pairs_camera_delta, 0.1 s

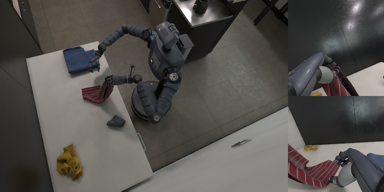R -435 -227 1521, 14 97 21, -85 23 -48, 39, tips 15 20 125, 21 74 125, 4 74 125, -13 76 122, -28 77 109. L -267 -120 1255, -82 13 56, 57 6 82, 0, tips 17 -52 120, 21 -62 127, 3 -55 123, -12 -52 121, -28 -54 110. Base. Camera 2252, 11 -41 -90

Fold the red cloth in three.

R: position x=+3 y=-4 z=+1 rotation rx=-2.7 ry=+2.6 rz=-1.0 grip=+1 thumb thumb_x=+0 thumb_y=-1 thumb_z=+0 index index_x=+0 index_y=+1 index_z=+0 ring ring_x=+0 ring_y=+0 ring_z=+0 little little_x=+0 little_y=+0 little_z=+0 | L: position x=-6 y=-3 z=-20 rotation rx=+1.1 ry=+2.0 rz=+0.3 thumb thumb_x=+4 thumb_y=-26 thumb_z=-18 index index_x=-2 index_y=+29 index_z=-13 middle middle_x=+1 middle_y=+7 middle_z=-4 ring ring_x=+0 ring_y=+0 ring_z=+0 little little_x=+0 little_y=+0 little_z=+0
